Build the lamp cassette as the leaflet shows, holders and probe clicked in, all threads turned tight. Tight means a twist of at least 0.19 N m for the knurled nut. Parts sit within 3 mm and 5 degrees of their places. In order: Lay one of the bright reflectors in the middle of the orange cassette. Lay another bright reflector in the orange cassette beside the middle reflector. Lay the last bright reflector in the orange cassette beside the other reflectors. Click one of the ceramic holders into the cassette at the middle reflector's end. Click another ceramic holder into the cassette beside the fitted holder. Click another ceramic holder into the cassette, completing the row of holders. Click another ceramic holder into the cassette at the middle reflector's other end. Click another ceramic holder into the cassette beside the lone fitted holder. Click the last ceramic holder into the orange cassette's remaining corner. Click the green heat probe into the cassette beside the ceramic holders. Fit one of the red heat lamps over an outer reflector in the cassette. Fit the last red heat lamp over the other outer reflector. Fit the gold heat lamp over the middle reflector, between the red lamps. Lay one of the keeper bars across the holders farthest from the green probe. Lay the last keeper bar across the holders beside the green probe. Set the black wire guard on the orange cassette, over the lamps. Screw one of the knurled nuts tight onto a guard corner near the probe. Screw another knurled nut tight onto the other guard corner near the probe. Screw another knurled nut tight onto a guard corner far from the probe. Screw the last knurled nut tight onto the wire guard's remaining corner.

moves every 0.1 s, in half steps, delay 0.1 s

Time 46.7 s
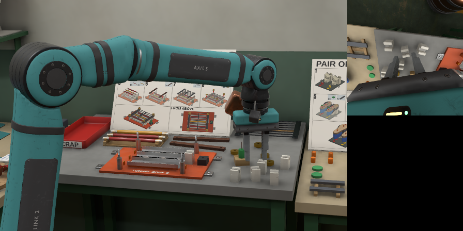C516 R547635599500600500400500493034

hold
hold
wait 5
R496514500
R496530500
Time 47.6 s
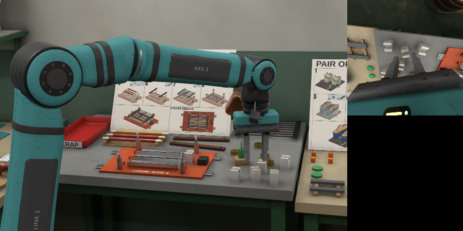C516 R547635599500600500400500493034

R496546500
R497548501
R498540499
R498528499
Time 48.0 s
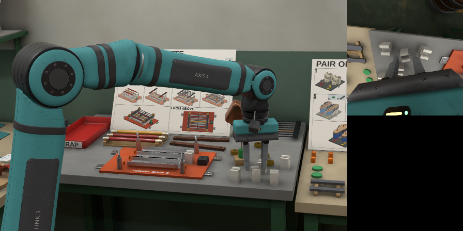C516 R547643599500600500400500493034

R498516499
hold
hold
hold
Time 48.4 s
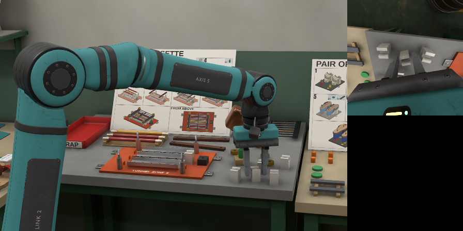C516 R547645599500600500400500493034

R498498499500500500466
hold
hold
hold
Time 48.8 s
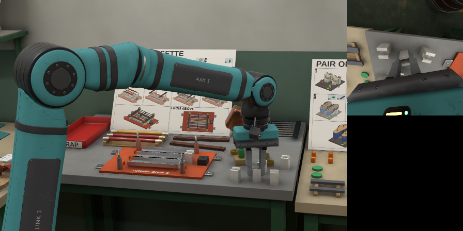C516 R547645599500600500400500493021

R496496500
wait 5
R497496501
hold
hold
R496476498
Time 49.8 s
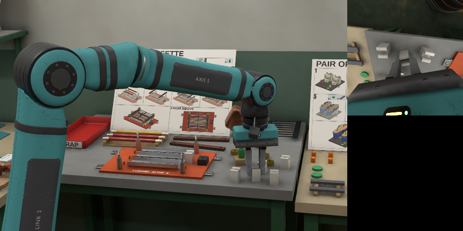C516 R547645599500600500400500493021

R496450500500504500500
R488416503501510498500
R473392509500514500500
R443392521498518499500
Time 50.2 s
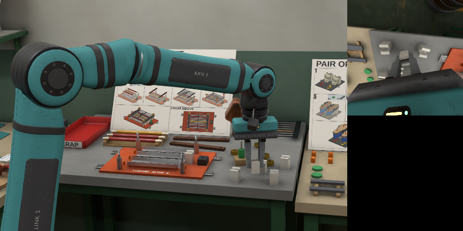C516 R545635600500600500400500497021

R411408537500520500500
R378440550500522500500
R356466559500524500500
R342488563500524500500
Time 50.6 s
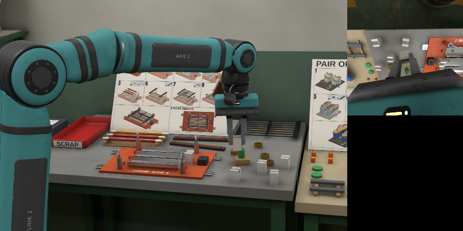C516 R532624606500600500400500507021

R342502565500524500500
R354522558502522501500
R376542549502520501500
R415554532502516501500
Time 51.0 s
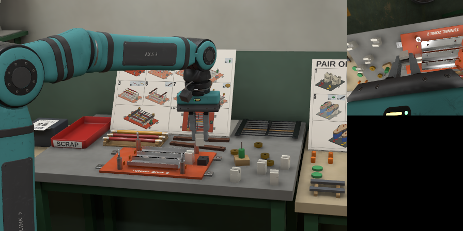C516 R506626616501600500402501521021

R450556520501512503500
R479540507
hold
hold
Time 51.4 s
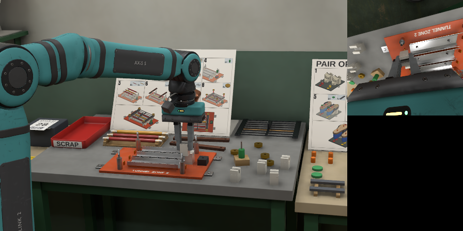C516 R500634619500600500404500526021

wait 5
R501498498
hold
hold
hold
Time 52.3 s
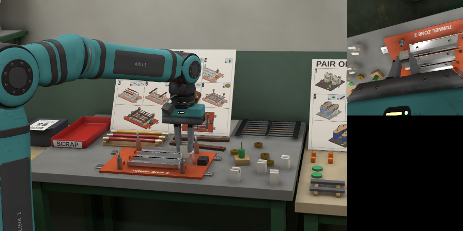C516 R501634619500600500404500526021

R498498499
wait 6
R499512497
R499524497
R499532497
R500530500
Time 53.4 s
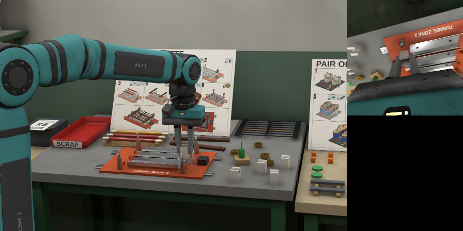C516 R501636619500600500404500526021

R498524499
R498516499
R499510497
R499506497
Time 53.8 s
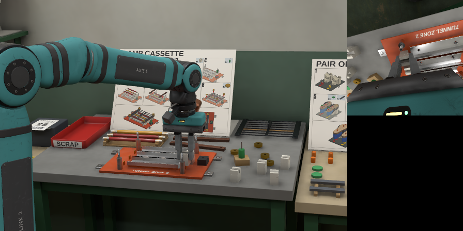C516 R501640619500600500404500526021

hold
hold
hold
R498506499
R498514499
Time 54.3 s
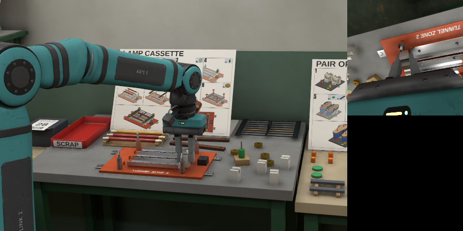C516 R501641619500600500404500526021

R498520499
R498524499
R498522499
R498518499
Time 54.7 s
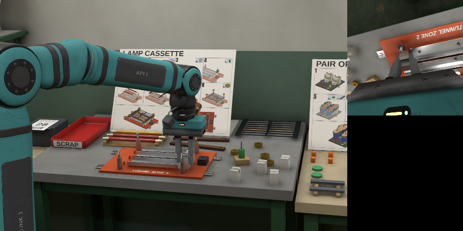C516 R501643619500600500404500526021

R498502499
R498494499
hold
hold
